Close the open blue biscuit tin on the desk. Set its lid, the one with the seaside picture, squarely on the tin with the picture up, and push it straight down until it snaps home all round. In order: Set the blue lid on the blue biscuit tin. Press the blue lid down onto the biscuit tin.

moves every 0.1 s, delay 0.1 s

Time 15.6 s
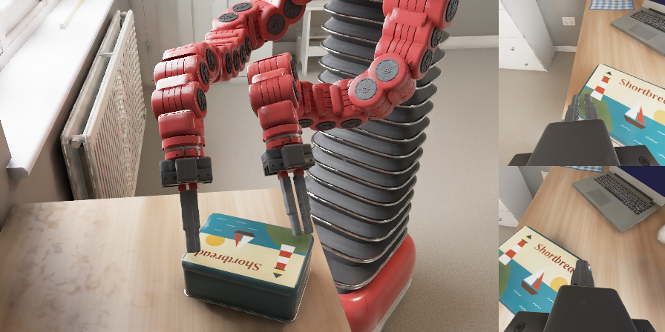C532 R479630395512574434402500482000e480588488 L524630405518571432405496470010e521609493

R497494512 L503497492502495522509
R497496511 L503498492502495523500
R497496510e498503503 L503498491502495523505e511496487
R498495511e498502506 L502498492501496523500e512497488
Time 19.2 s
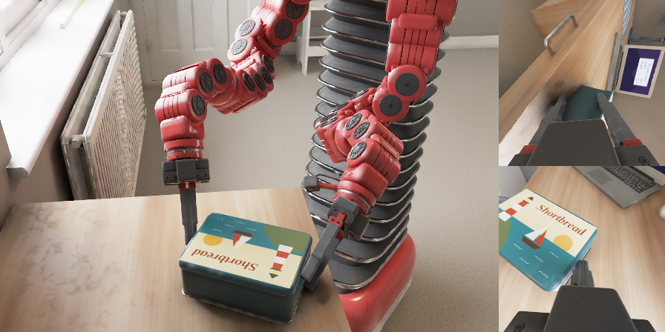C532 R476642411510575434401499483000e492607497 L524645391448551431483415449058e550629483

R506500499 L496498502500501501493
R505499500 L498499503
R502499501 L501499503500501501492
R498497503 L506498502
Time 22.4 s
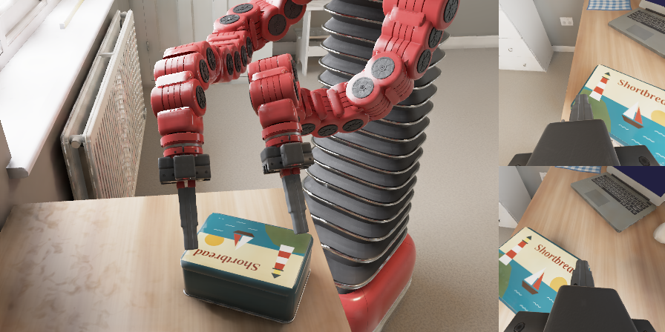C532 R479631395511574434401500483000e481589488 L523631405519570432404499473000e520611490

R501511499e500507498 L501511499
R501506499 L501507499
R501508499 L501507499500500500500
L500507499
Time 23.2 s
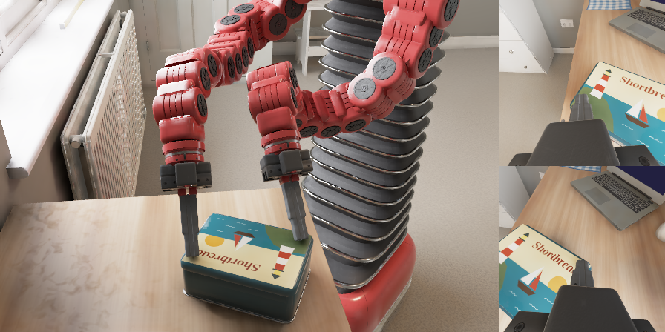C532 R479634395511573433401500484000e481592488 L523633405519569430404499473000e521615491

R500496500 L501496501
R500483501502500500540 L503483503502500500540e495484500
R498468503501500500540 L508468506502500500540e493473502
R496455505500500500540 L516455511500500500540
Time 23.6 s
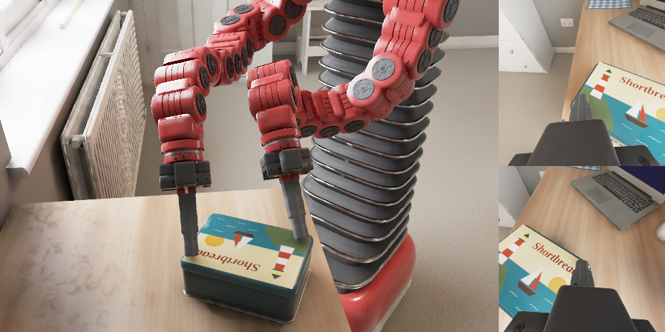C532 R478632394511574434401500484000e481591488 L523632405520570431404500473003e521614491

R493453508500500500540 L524452516500500500540
R491457507500500500540 L529457518500499500540e496461518
R490463507501500500540 L531464519500499500540
R492470507500500500535 L530471518500499500526
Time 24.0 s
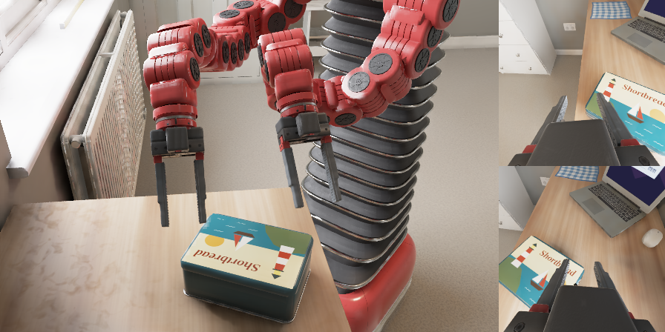C532 R476617396511574434401500484052e479582488 L531617410519570431404500473061e519603494

R494479505 L523479513
R497489504500500500500
L505497503
hold
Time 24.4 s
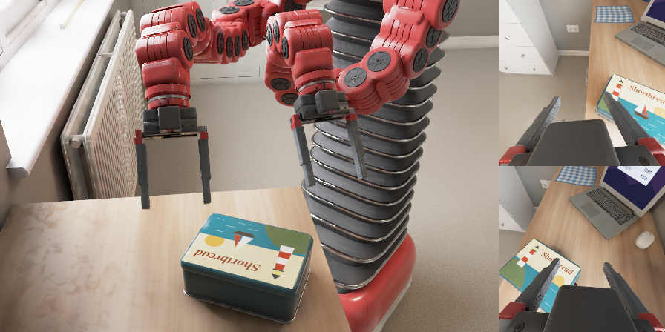C532 R474611398511574434401500484080e476577489 L537611414519570431404499473080e518594499

hold
hold
hold
R501499500
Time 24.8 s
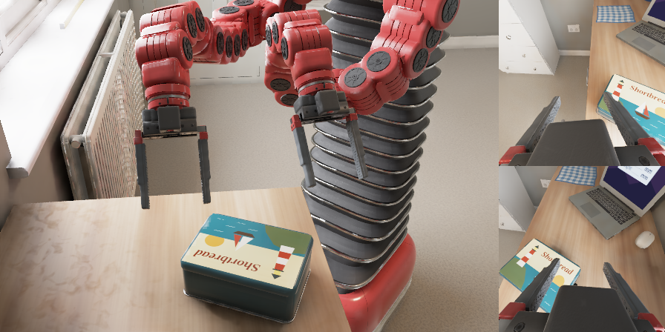C532 R474611398511574434401500484080e476577489 L537611414519570431404500472080e518594499

L500499500
hold
hold
hold
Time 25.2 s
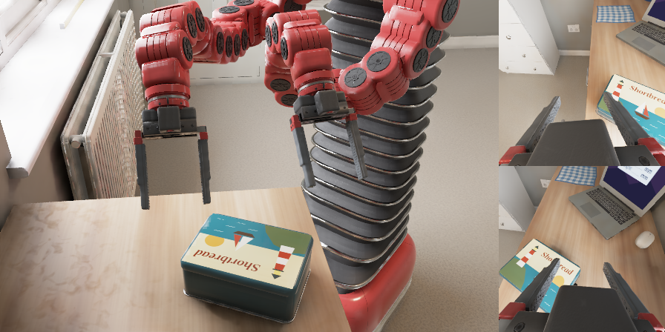C532 R474611398511574434401500484080e476577489 L537611414519570431404500472080e518594499

hold
hold
hold
hold
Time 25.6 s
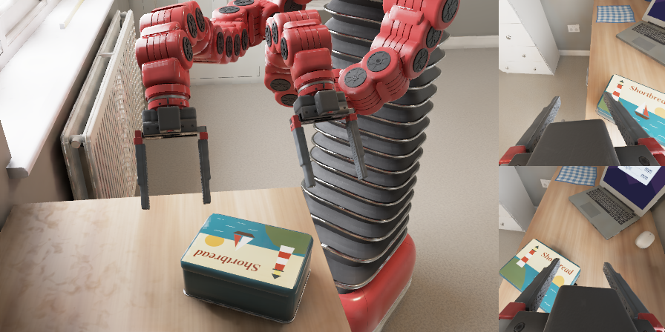C532 R474611398511574434401500484080e476577489 L537611414519570431404500472080e518594499

hold
hold
hold
hold
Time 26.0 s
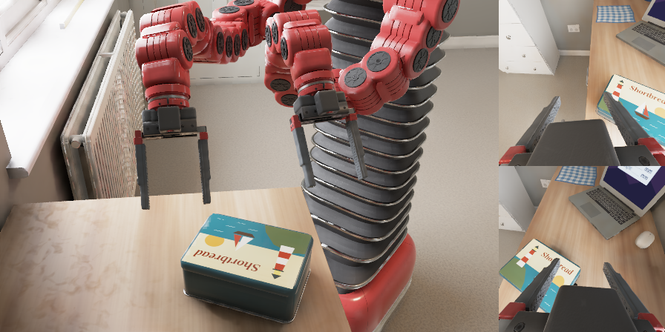C532 R474611398511574434401500484080e476577489 L537611414519570431404500472080e518594499

hold
hold
hold
hold
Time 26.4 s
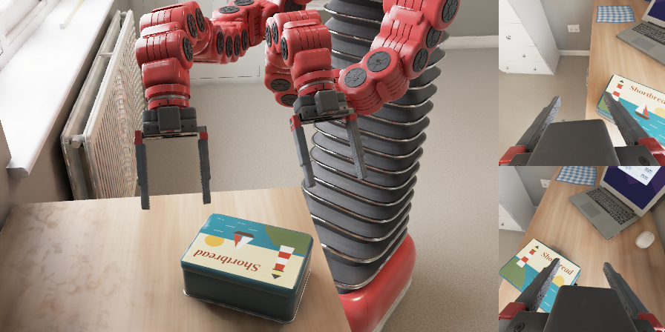C532 R474611398511574434401500484080e476577489 L537611414519570431404500472080e518594499

done
